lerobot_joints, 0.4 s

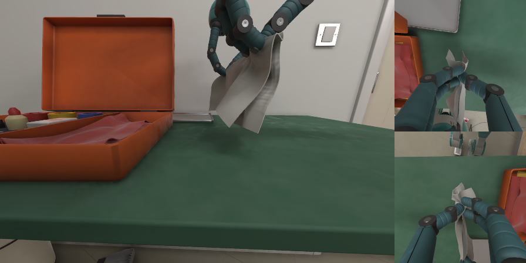R joints 133 50 -72 111 117 -94 -9, 372 -17 1046, 0 0 -100, -21 98 0, 0, tips 0 -1 143, 12 9 146, -12 11 144. L joints 132 40 -80 72 -71 98 -16, 543 21 1046, 0 1 -100, 21 -98 -1, 0, tips 0 5 143, 12 -2 144, -12 -6 145. Torso joints 404. Base. Head 12 14. Camera 189 20 981, 95 19 -25, 20 -98 0
{"right_j1.pos": 132.9, "right_j2.pos": 49.6, "right_j3.pos": -71.9, "right_j4.pos": 111.3, "right_j5.pos": 116.5, "right_j6.pos": -93.6, "right_j7.pos": -8.8, "right_grip.pos": 0, "right_thumb_x.pos": 0.0, "right_thumb_y.pos": -1.5, "right_thumb_z.pos": 142.5, "right_index_x.pos": 11.5, "right_index_y.pos": 9.1, "right_index_z.pos": 146.2, "right_middle_x.pos": -11.5, "right_middle_y.pos": 11.0, "right_middle_z.pos": 143.6, "left_j1.pos": 131.5, "left_j2.pos": 39.7, "left_j3.pos": -79.7, "left_j4.pos": 71.8, "left_j5.pos": -70.9, "left_j6.pos": 98.2, "left_j7.pos": -15.7, "left_grip.pos": 0, "left_thumb_x.pos": 0.0, "left_thumb_y.pos": 4.6, "left_thumb_z.pos": 143.0, "left_index_x.pos": 11.5, "left_index_y.pos": -1.9, "left_index_z.pos": 144.1, "left_middle_x.pos": -11.5, "left_middle_y.pos": -6.4, "left_middle_z.pos": 145.2, "t1.pos": 403.7, "forward.pos": 0.0, "left.pos": 0.0, "turn_left.pos": 0.0, "pan.pos": 11.6, "tilt.pos": 14.2}

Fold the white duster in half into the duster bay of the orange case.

{"right_j1.pos": 132.8, "right_j2.pos": 49.7, "right_j3.pos": -71.9, "right_j4.pos": 111.4, "right_j5.pos": 116.5, "right_j6.pos": -93.5, "right_j7.pos": -8.9, "right_grip.pos": 0, "right_thumb_x.pos": 0.0, "right_thumb_y.pos": 16.4, "right_thumb_z.pos": 130.6, "right_index_x.pos": 11.5, "right_index_y.pos": -11.2, "right_index_z.pos": 136.0, "right_middle_x.pos": -11.5, "right_middle_y.pos": 0.1, "right_middle_z.pos": 138.4, "left_j1.pos": 131.5, "left_j2.pos": 39.5, "left_j3.pos": -79.7, "left_j4.pos": 71.6, "left_j5.pos": -70.9, "left_j6.pos": 98.3, "left_j7.pos": -15.8, "left_grip.pos": 0, "left_thumb_x.pos": 0.0, "left_thumb_y.pos": -14.1, "left_thumb_z.pos": 131.5, "left_index_x.pos": 11.5, "left_index_y.pos": 10.6, "left_index_z.pos": 136.9, "left_middle_x.pos": -11.5, "left_middle_y.pos": 10.0, "left_middle_z.pos": 137.1, "t1.pos": 403.7, "forward.pos": -8.8, "left.pos": 19.6, "turn_left.pos": -0.1, "pan.pos": 11.6, "tilt.pos": 14.2}
